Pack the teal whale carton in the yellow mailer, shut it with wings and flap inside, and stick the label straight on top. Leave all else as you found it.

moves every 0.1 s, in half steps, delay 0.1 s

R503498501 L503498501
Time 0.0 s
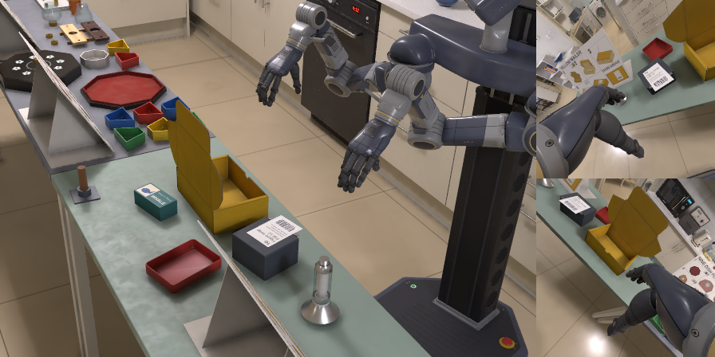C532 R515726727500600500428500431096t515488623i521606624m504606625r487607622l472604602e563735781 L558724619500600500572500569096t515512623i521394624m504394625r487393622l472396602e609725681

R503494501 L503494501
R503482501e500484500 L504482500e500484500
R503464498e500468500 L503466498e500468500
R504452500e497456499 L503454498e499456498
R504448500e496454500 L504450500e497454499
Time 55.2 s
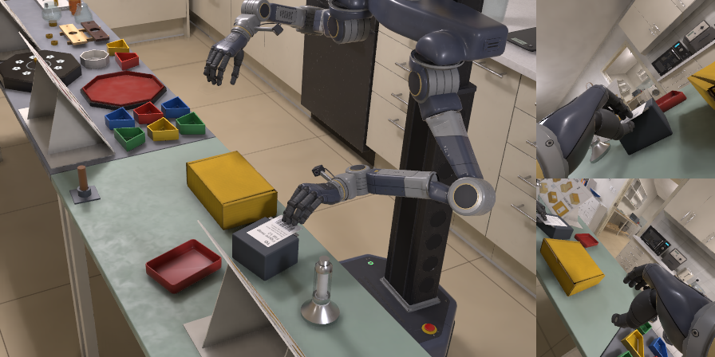C532 R473720739482594471450466420066t515507624i521587625m504587626r488588622l472590609e538708833 L519758621440557444542582539005t515465625i521447626m504443625r487443622l472441610e626736618

Lt500500499m500505500r500505500l500505500
Lt500495498i500504498m500500499r500507500l500506500
Lt501491497i500506498m500500499
Lt501486496i499507497m500501499
L501496497i499508497r501503499
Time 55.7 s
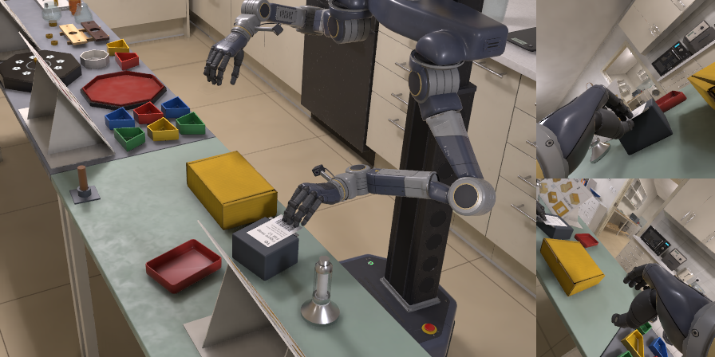C532 R473720739482594471450466420066t515507624i521587625m504587626r488588622l472590609e538708833 L519758621440557444542582539001t515463625i521448626m504447625r487450622l472450610e626736618

L498492497m500502499r501504498l500501500
L496484493i500509497
L491472489
L488462486
L487458485
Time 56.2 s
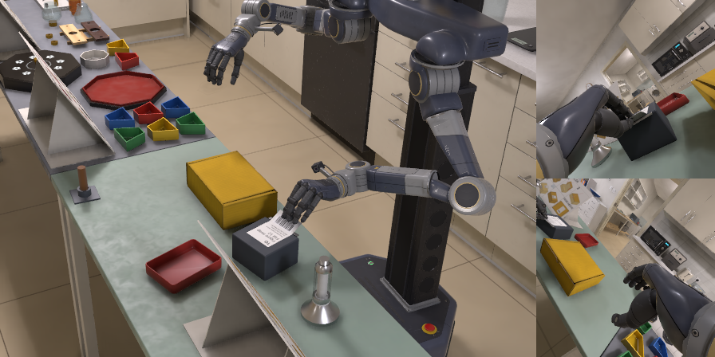C532 R473720739482594471450466420066t515507624i521587625m504587626r488588622l472590609e538708833 L517753620440558444542582539000t515460624i522450625m504448624r487451622l472451610e626736617

L488458486
L489458488e502508508
L490456490e501510511
L493454492t501492497m501503498
L497452495
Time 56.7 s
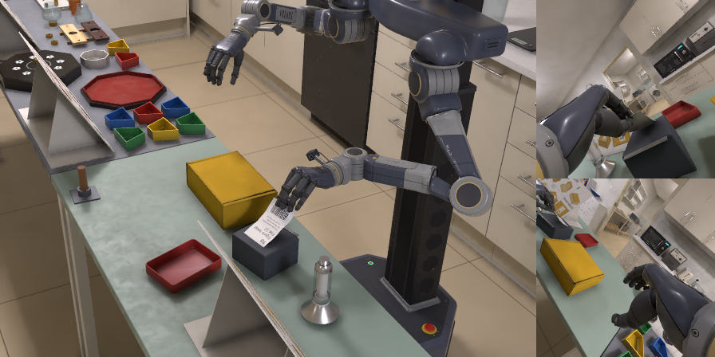C532 R473720739482594471450466420066t515507624i521587625m504587626r488588622l472590609e538708833 L513741617440558444542582539000t515460624i522450626m504446625r488453621l472451610e625736618

L501450497
L500448500
L500452500
L502462499
L502480499
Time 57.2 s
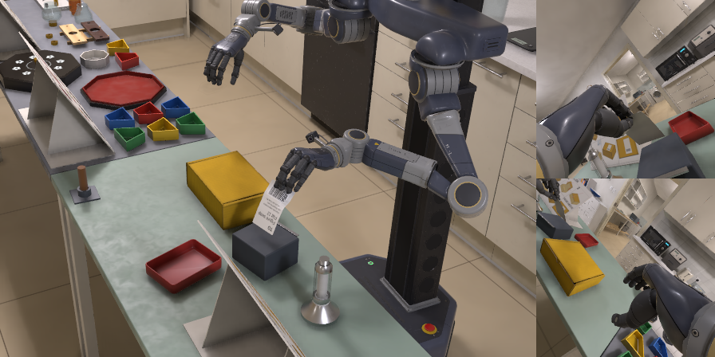C532 R473720739482594471450466420066t515507624i521587625m504587626r488588622l472590609e538708833 L513728616440558444542582539000t515460624i522450626m505447624r488454621l472451610e622736617

hold
L503498501
hold
L499496507
L491486524501504502500
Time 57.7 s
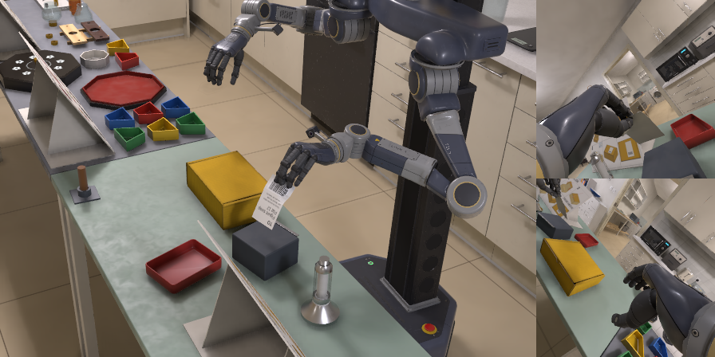C532 R473720739482594471450466420066t515507624i521587625m504587626r488588622l472590609e538708833 L513727616440557444542582539000t515460624i522450626m505447624r488454621l472451610e622736617

L480480546503508501500
L469490566501508502500e438524512
L462504579500506504500t502492498i498508497m500504499e428532523
L461514585500506509500e430536535
L460516587497506511500
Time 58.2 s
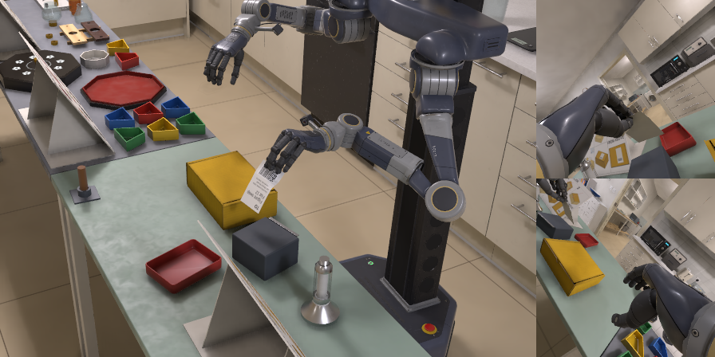C532 R473720739482594471450466420066t515507624i521587625m504587626r488588622l472590609e538708833 L504725633435556449542582538000t515460624i521450626m505447625r488454621l472451610e605744622

L459512590496506514500
L460510587496506514500
L461508585498506513500e438516545
L460510583497506511500e437506538
L458512579498508508500e437502538
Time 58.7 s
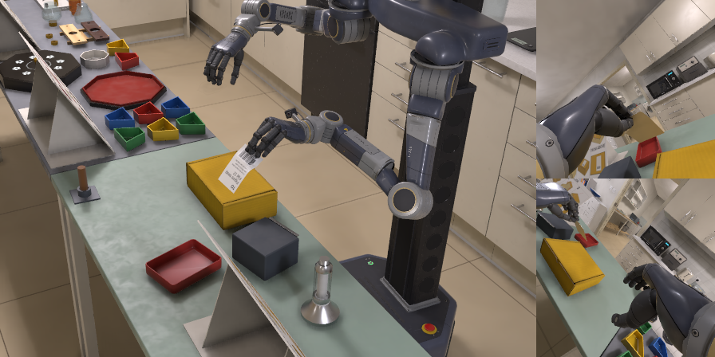C532 R473720739482594471450466420066t515507624i521587625m504587626r488588622l472590609e538707833 L492728657427547451534588533000t515460624i521450626m505448625r488454621l472451610e588750636

L461514573500508504500e439496535
L468514562501506502500e447492528
L477512545
L490506522
L498500505500502500500
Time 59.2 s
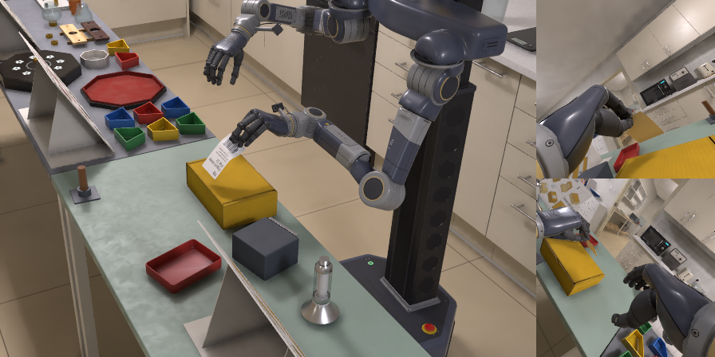C532 R473720739482594471450466420066t515507624i521587625m504587626r488588622l472590609e538707833 L482732674424545454533589531000t515460624i521450626m505448625r488454621l472451610e576749643

hold
hold
hold
L502498499t503491497i500507497m500504497r500497500l500498500
hold
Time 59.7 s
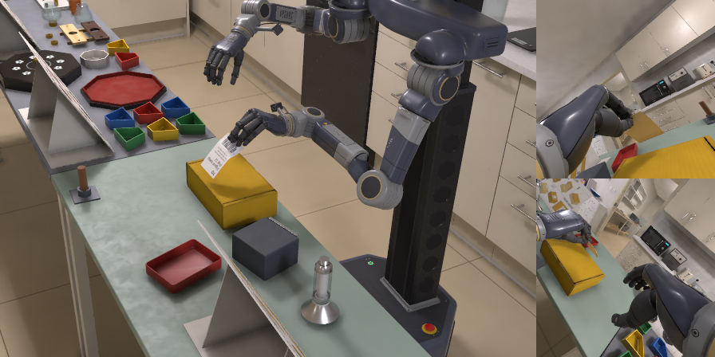C532 R473720739482594471450466420066t515507624i521587625m504587626r488588622l472590609e538708833 L482732674423545454534589531000t515460624i521450626m505448625r488453621l472451610e576749643

Li499507497l500498500
Li499507497m500503498r500497500l500498500
Lt502492497l500498500
Lm500503499r500497500l500498500
Lr500497500l500498500
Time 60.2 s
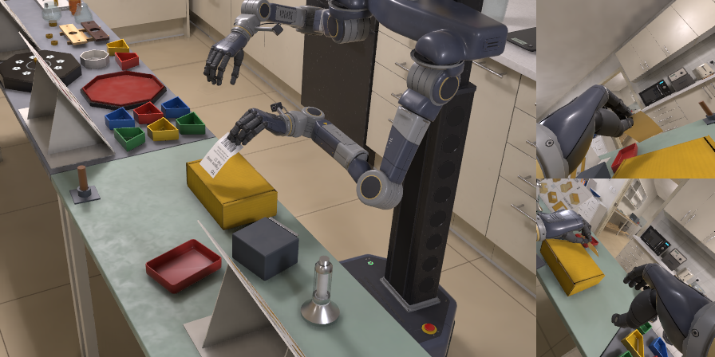C532 R473720739482594471450466420066t515507624i521587625m504587626r488588622l472590609e538708833 L482732674423545454534589531000t516460624i522449625m504448624r488449620l472447610e576749643

hold
hold
hold
hold
L503498498
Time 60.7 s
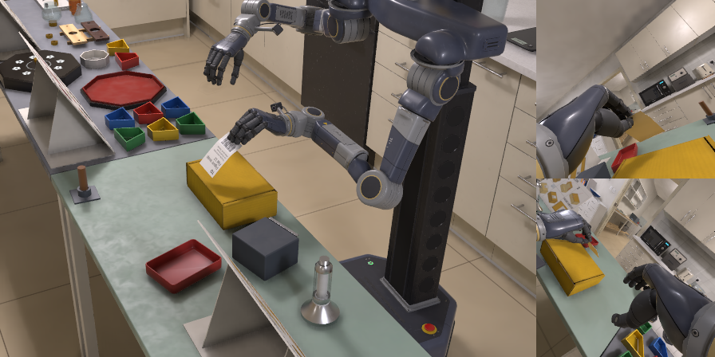C532 R473720739482594471450466420066t515507624i521587625m504587626r488588622l472590609e538708833 L482732674423545454534589531000t516460624i522450625m504448624r488446620l472446610e576749643

hold
L503500498
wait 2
L505516502496502498500
L509532504494506494500
L512538505495506491500
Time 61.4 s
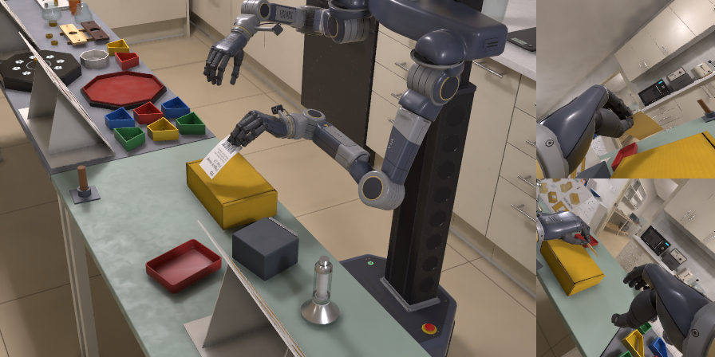C532 R473720739482594471450466420066t515507624i521587625m504587626r488588622l472590609e538708833 L483736674424546455536589528000t516460624i522450625m504448624r488446620l472446610e578750642

L515538505499504489500
L517534506502502487500
L518528508507500484500
L516524507511500480500
L515524505512500477500e502504508
